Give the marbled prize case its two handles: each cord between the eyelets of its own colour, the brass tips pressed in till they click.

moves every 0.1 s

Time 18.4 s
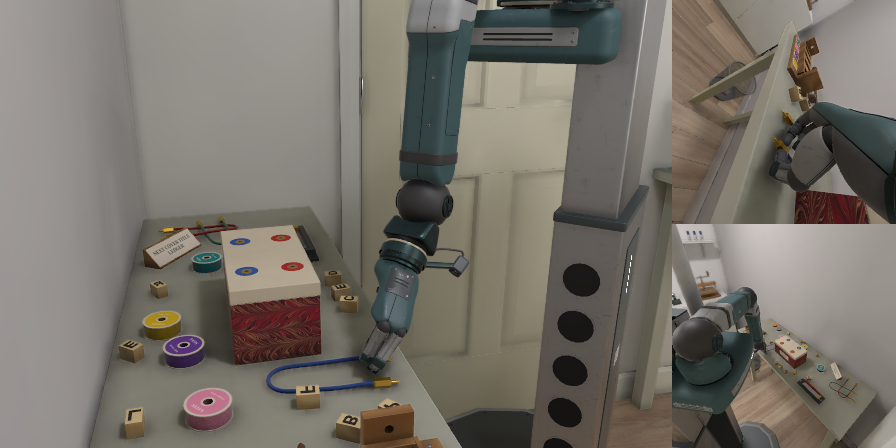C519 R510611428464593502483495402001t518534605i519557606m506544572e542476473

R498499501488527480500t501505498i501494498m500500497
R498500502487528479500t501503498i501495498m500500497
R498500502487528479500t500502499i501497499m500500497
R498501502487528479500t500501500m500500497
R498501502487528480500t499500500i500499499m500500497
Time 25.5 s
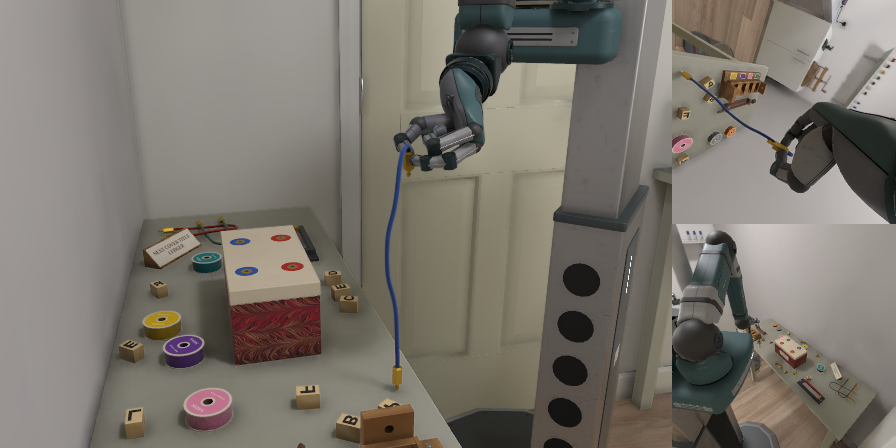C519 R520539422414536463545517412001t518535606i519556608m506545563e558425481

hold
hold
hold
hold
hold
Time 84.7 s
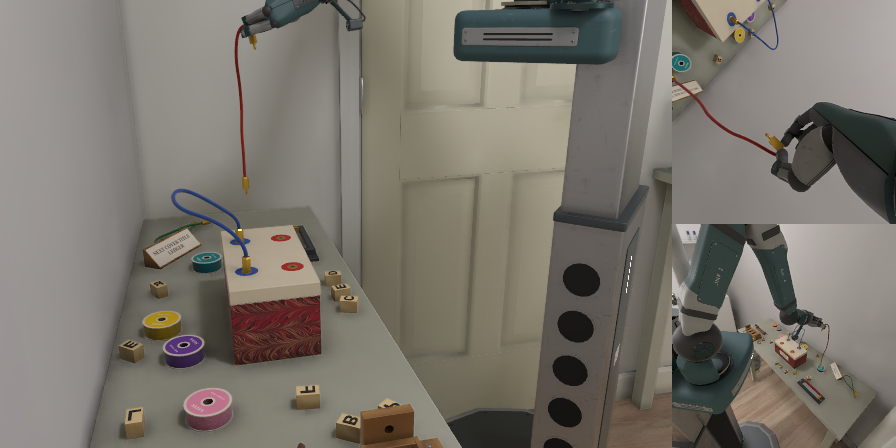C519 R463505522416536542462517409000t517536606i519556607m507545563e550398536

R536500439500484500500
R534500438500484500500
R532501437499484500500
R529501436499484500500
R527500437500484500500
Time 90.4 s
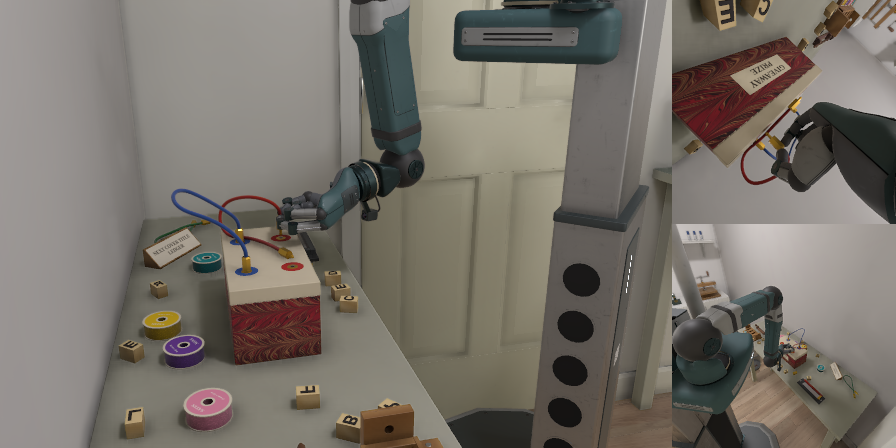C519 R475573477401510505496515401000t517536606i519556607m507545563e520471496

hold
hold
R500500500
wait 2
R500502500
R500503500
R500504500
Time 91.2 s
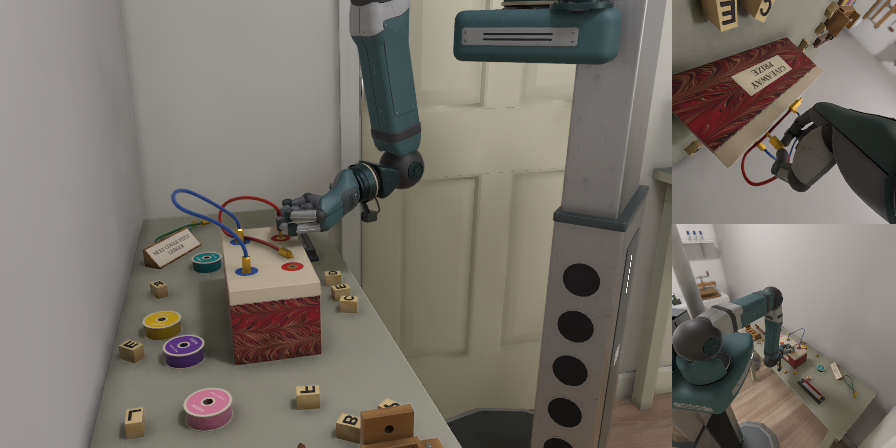C519 R475574476401510505496515401000t517536606i519556607m507545563e520472496

R500505500
R500505500
R500504500
hold
hold
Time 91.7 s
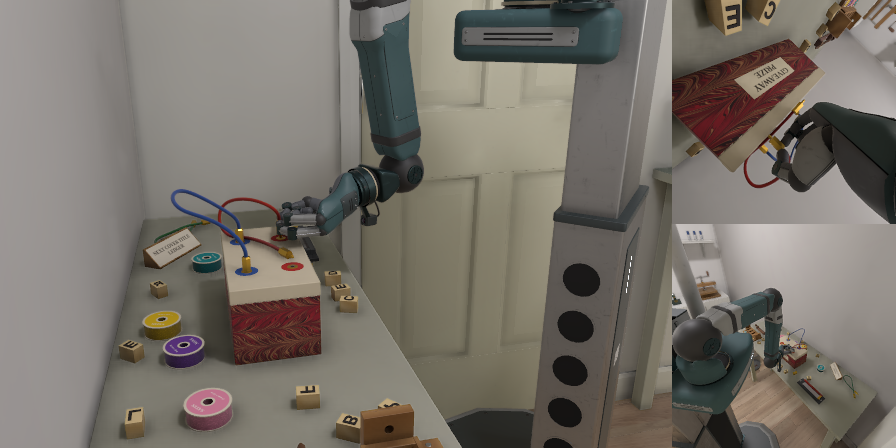C519 R475575476401510505496515401000t516536606i519556607m507545563e520473496

hold
hold
hold
hold
R501503501499500498500
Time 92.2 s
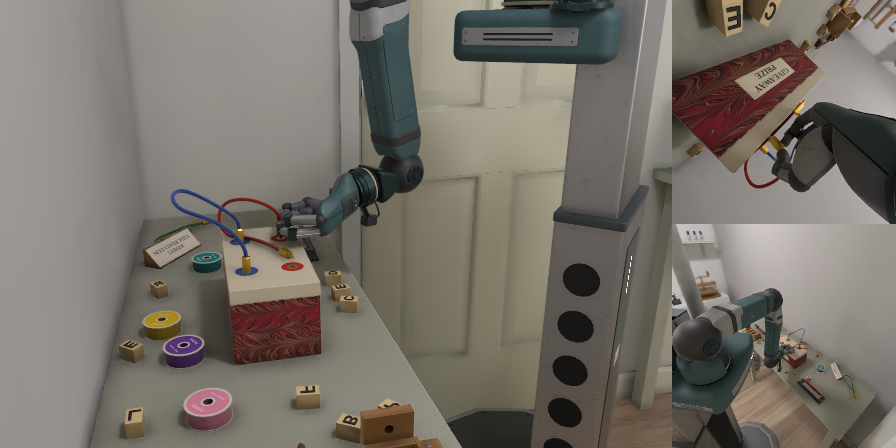C519 R475576476401510505496515401000t516536606i519556607m507545563e520474496

R501504501497501496500t503515492i502487493
R501506501496501495500t503516490i502486491
R500507501496501495500t504517490
R501508501496502495500i503485491
R501509502496502494500
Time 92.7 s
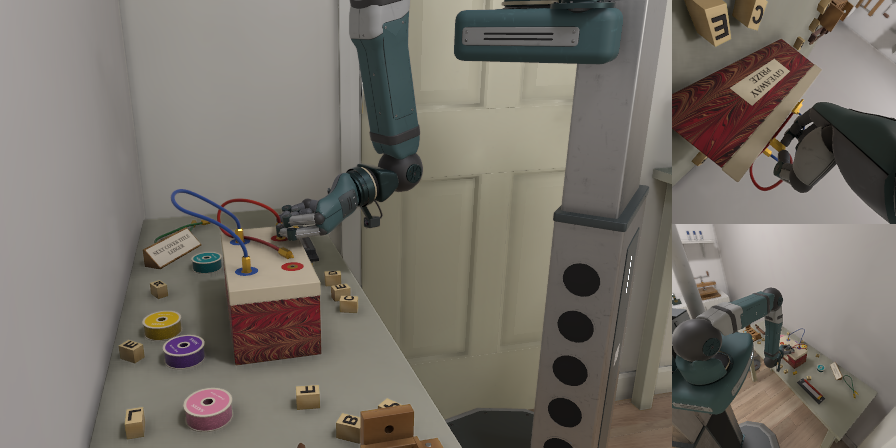C519 R475577476402517506495509401000t514536607i519556607m507545563e520473496

R502510502496502494500
R501508502497501496500
R501507502498501497500
R501507502
hold
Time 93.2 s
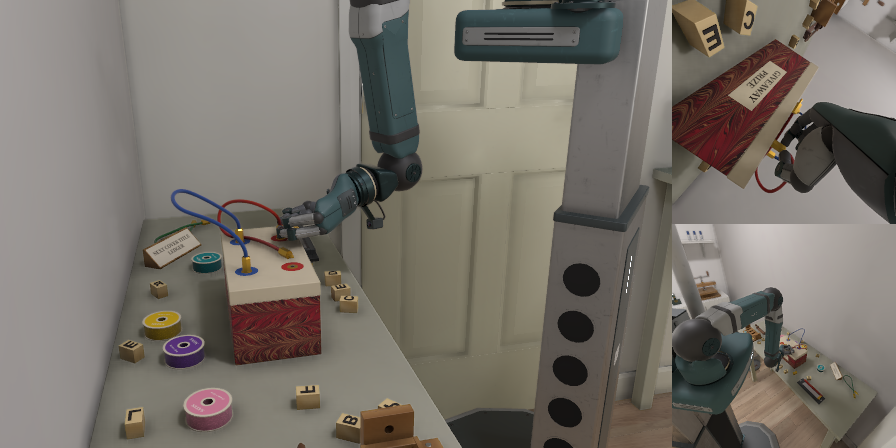C519 R475578477403524507493503400000t512537606i519556608m507545563e519473497

hold
R501502501
R500498501
R500497501
hold
hold
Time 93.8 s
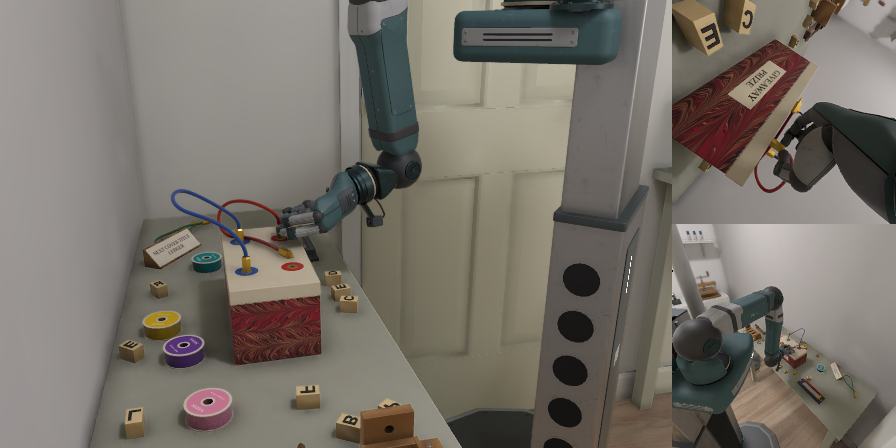C519 R475578477403524507493504400000t514537607i519556608m507545563e519471497

hold
R500500501
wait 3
Rt505516490i502485491
Rt504508494i501494495m500499504
Rt503496500i499505499m500499506
R501500500t502491501i497511500m500498509
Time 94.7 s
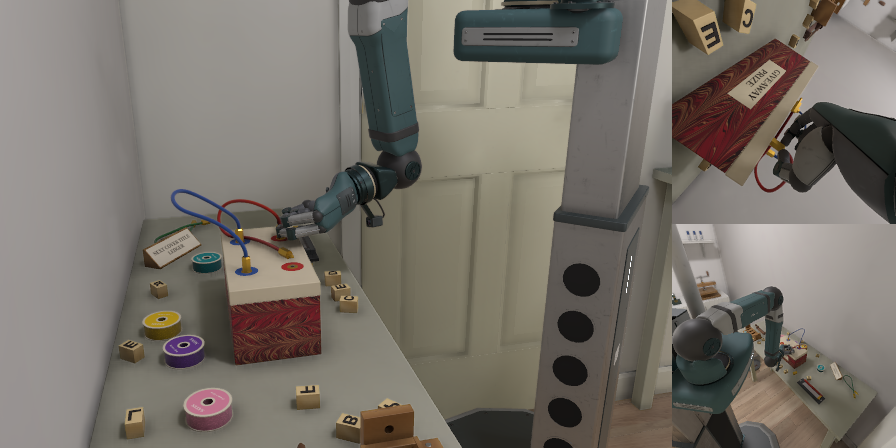C519 R475578477403524507493504400000t515536606i519557607m507544566e519472497

R504498500t503490501i498512501m500500506
R507496499500499500500t502490502m500500506
R514492499500498500500t501496499i500502500
R520489499500497500500t500499499
R519490499500497500500
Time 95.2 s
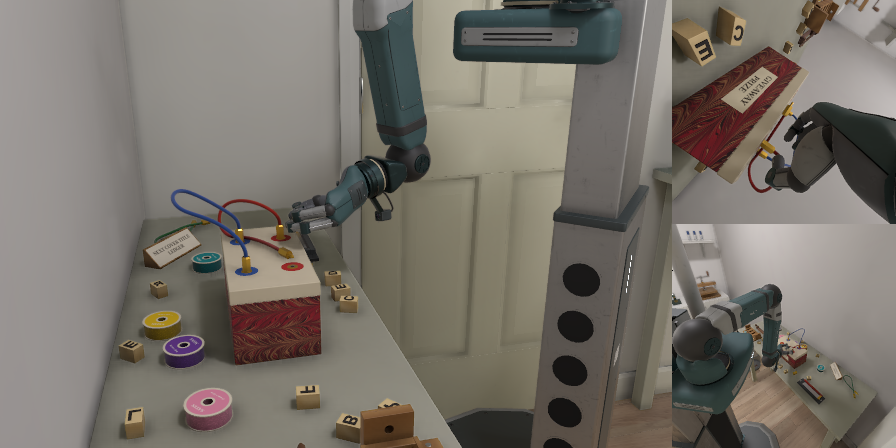C519 R481575477403525505496504400015t518526607i517568608m507544574e521469495

R514493499
R507497499500499500500
R502499500
hold
hold
R499499499498501495500
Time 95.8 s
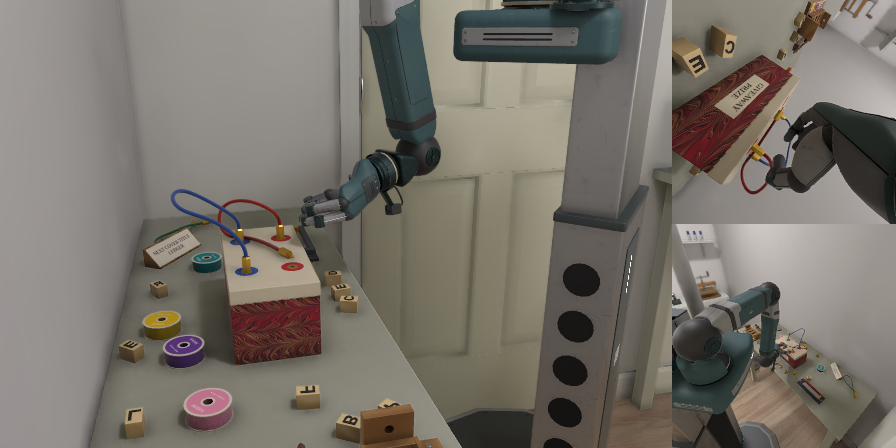C519 R485573476403525503498504400014t518526606i517568608m507544574e522468494

R496499496495503489500
R492498493490506480500
R489497490486511471500
R486496487483516463500
R485496486482521459500
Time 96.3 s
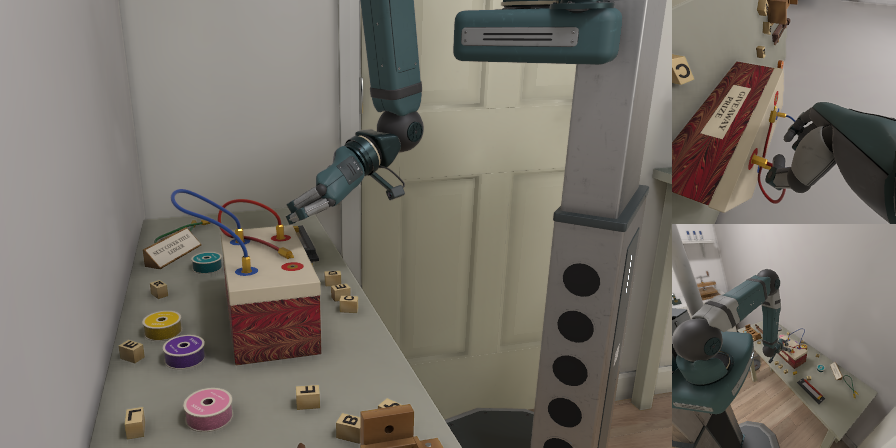C519 R481573472422562508481488403014t518526606i517568608m507544574e523452496

R485496485482525458500
R485497485484528460500
R486498487486528465500
R488499489489526470500
R492499492493520478500
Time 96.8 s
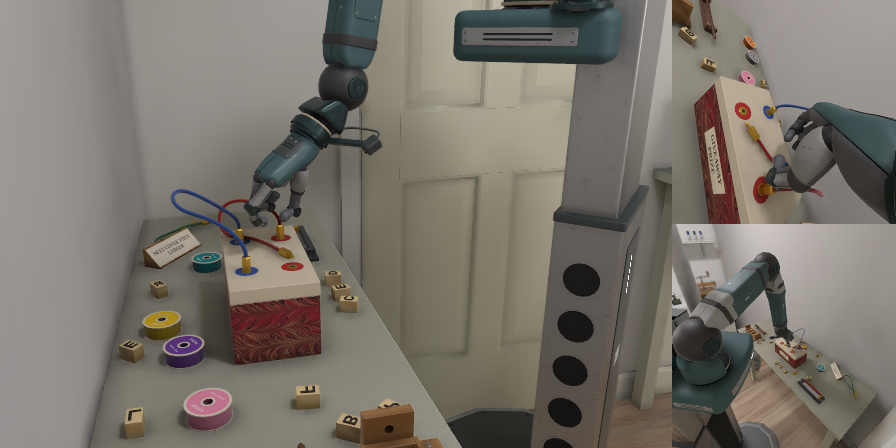C519 R476574466477597508435491425014t517526606i517568608m507544574e525440500

R496499495496513487500
R499500498498507494500
R500500499
R500500500
hold
R501500500t500502500i500499500
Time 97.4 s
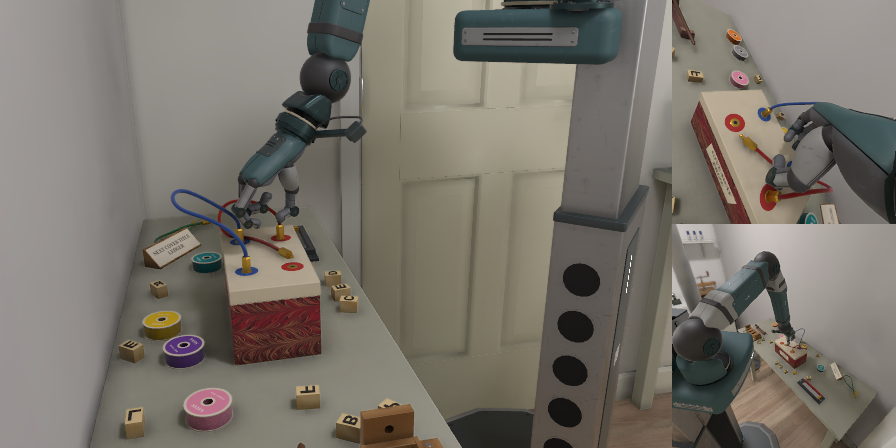C519 R474574464496600505422500437014t517526606i517568608m507544574e525439500

R504503496500499500500t500503499i500497499m500500499
R508506492500497500500t500503500i500497500m499500500
R511512489500497500500t500503499i500497499m500500499
R512516489500497500500t500501501i500499501m500500501
R509519492t500502499i500497499m500500499
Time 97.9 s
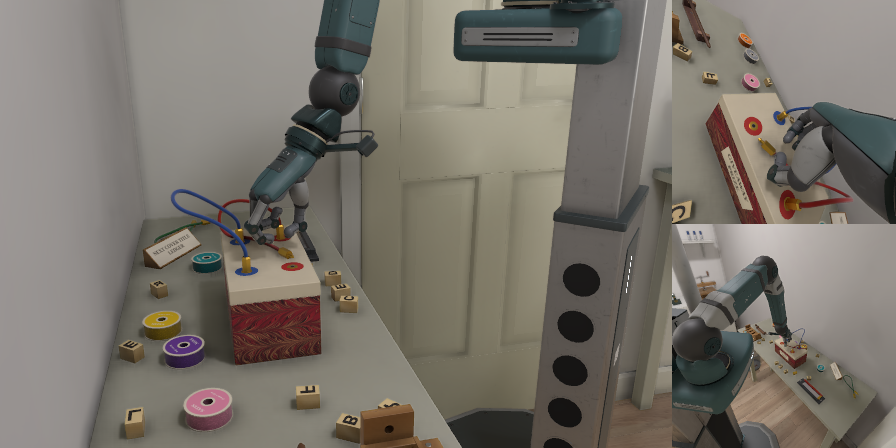C519 R479579459495600505425500434009t518530606i518565608m506544574e525443497

R504517496500499500500t500498501i500500501m500500501
R501513499t500499500
R500507500
R500503500
hold
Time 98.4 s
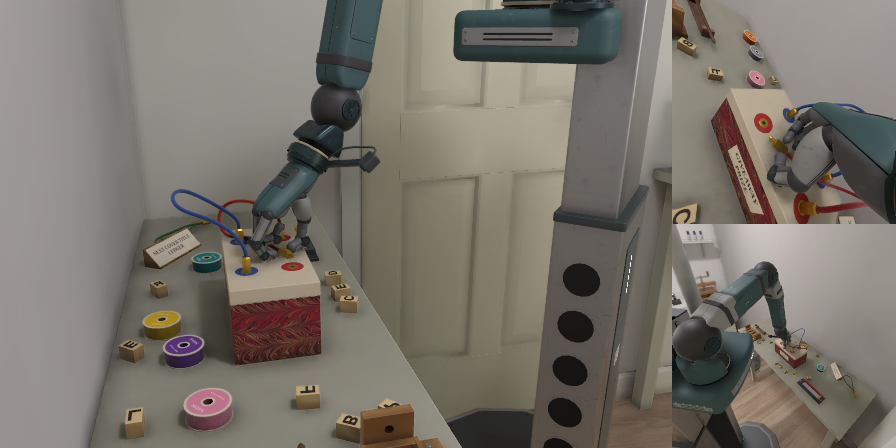C519 R479584458495600505425500434010t518529606i518564608m506544574e525448495

hold
R501500500t500505500i500495500
R501499500499502499500
R500499500494510497500
R500499501487519494500i500498500
R500500503482526491500t500498500
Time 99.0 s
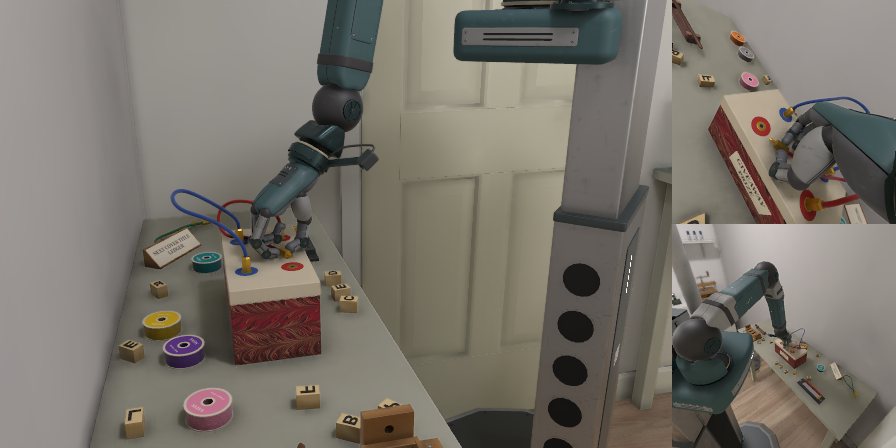C519 R480584458500600496417498445003t518534606i518560608m506544574e524448496

R500501503479530490500t500500499i500496498m500500499
R500501503481526491500t500501500i500499500
R500501502486519493500t500502499i500498499
R500500501492510496500t501503499i501497499m500500498
R500500501497504499500t501504498i501495498m500500497
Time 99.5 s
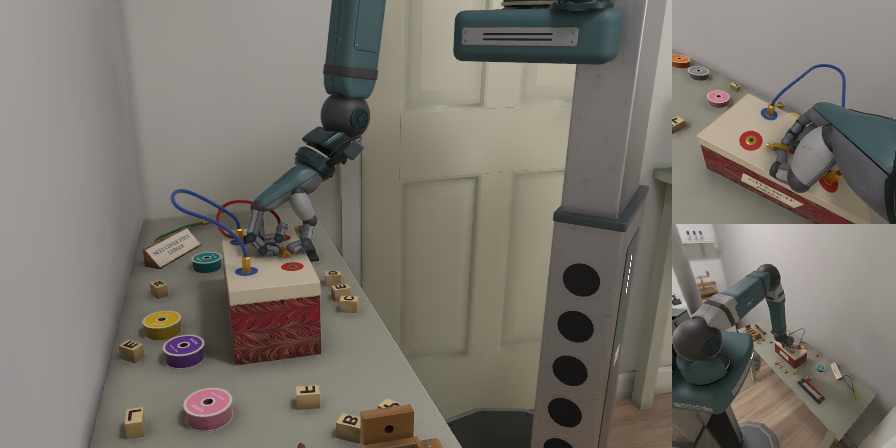C519 R480584458507594467402500482002t518534606i518558607m506544573e523450497

Rm500500497
Rm500500497
Rt499503499i500498499m500500497
Rt500504498i501496498m500500497
Rt500507497i501494497m500500497
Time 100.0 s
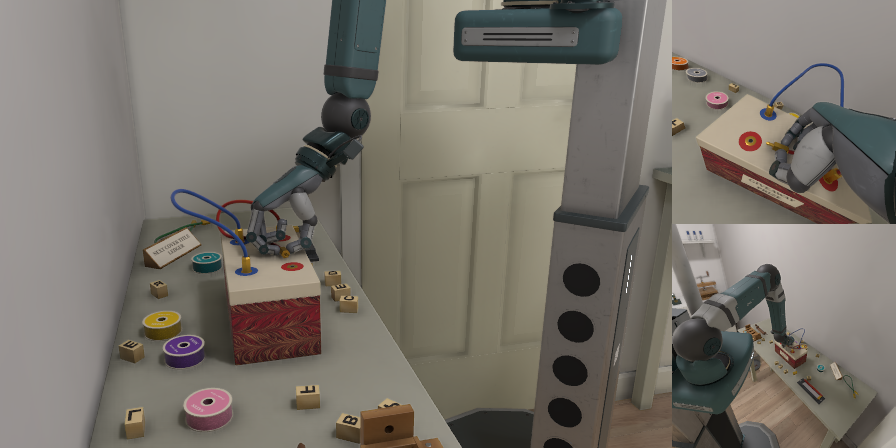C519 R480584458506594466402500482001t518534606i519557607m506544568e523450497

Rt500508496i501493497m500500497
Ri501492497
R500499500t500509496m500501498
R500495500t501510495i502491496m500501498
R500490499501497502500t501511495
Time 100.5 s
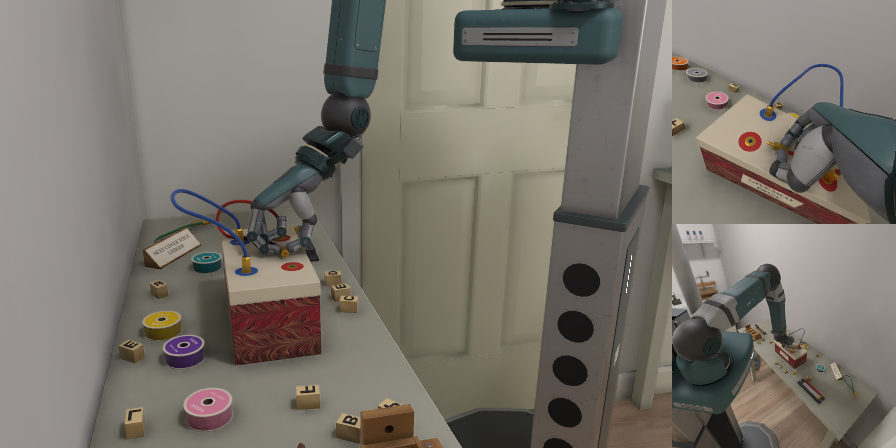C519 R480583458506594466402500482001t518535606i519557608m507545565e523449497

R501484498503493505500
R502482496507487509500
R502484494511479515500i501490494m500500499
R503488491515473520500
R504490490518468525500
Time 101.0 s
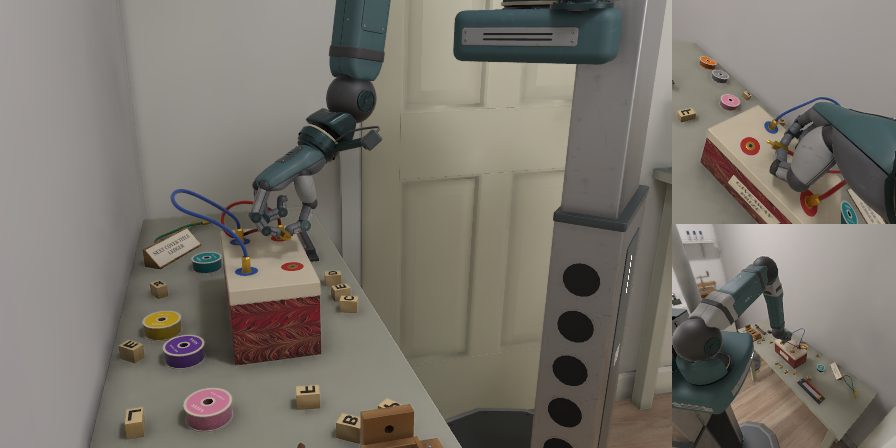C519 R480576457496598479410487459000t518535606i519557608m507545563e526443496

R505491490520466528500
R505491489521466530500
R506492489522468531500
R506493490522469532500
R506493490522471533500
